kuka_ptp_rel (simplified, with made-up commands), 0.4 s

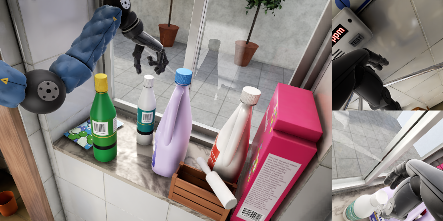R joints 49 32 -9 78 6 -96 39, 598 -492 319, -1 0 -100, 68 -73 0, 46, tips 16 15 124, 26 78 125, 6 78 125, -13 40 66. L joints 84 53 -56 117 67 -99 55, 478 251 477, 0 0 -100, -100 0 0, 96, tips 17 13 122, 29 -106 123, 6 -107 125, -18 -107 121. Torso joints 605. Camera -23 -793 630, 78 28 -56, 40 -91 11

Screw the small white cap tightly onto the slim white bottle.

R: PTP_REL {A1 -1.84, A2 7.66, A3 3.04, A4 -4.50, A5 31.69, A6 12.14, A7 -42.10}
R: GRIP(42.3)
R: SET_thumb({thumb_x -0.1, thumb_y 1.5, thumb_z 0.0})
R: SET_index({index_x 0.2, index_y -1.1, index_z 0.0})
R: SET_middle({middle_x 0.0, middle_y -1.7, middle_z -0.1})
R: SET_ring({ring_x 0.1, ring_y 0.0, ring_z 0.9})
L: PTP_REL {A1 -0.10, A2 0.00, A3 -0.05, A4 -0.12, A5 -0.09, A6 0.14, A7 -0.10}
